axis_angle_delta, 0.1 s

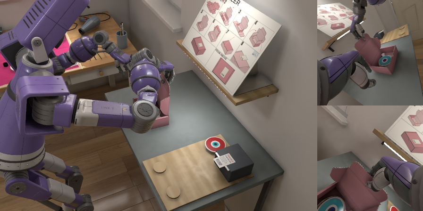R 589 6 1012, 13 3 -99, 97 19 14, 1, tips 16 37 124, 22 54 125, 4 53 124, -13 49 122. L 473 206 951, 12 -17 -98, -58 79 -21, 14, tips 15 -26 124, 15 -67 125, 7 -43 75, -10 -40 66. Base. Camera 45 -1029 1891, 33 67 -66, 90 -44 0

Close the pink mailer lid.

right position: -0.2 0.1 0.0; rotation: 0.25 -0.97 0.00 2.3; gripper: 0.0; thumb: 0.0 0.6 -0.2; index: -0.1 -0.6 -0.2; middle: 0.0 -0.1 0.0; ring: 0.0 0.0 0.0
left position: 0.0 0.0 0.0; gripper: 1.4; thumb: 0.0 0.0 0.0; index: 0.0 0.0 0.0; middle: 0.0 0.0 -0.1; ring: 0.0 0.0 0.0
base: 0.0 0.0 0.0
